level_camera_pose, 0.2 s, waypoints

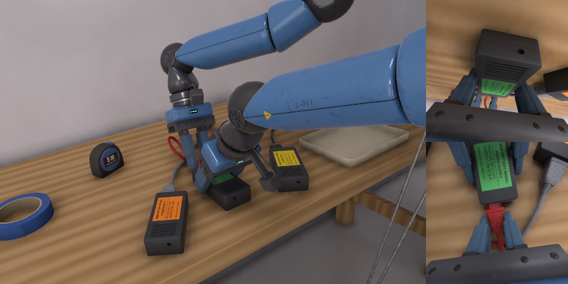R -62 339 648, 12 92 -37, -85 -9 -51, 26. L -25 341 568, -31 81 50, -85 0 -52, 62. Base. Camera 363, -4 42 91, 100 9 0
R485585412512592463415491449026 L494585392469581550415500448062 B500500500

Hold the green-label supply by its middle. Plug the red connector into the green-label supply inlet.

R486585409514591461415491448000 L493586394469581550415500448052
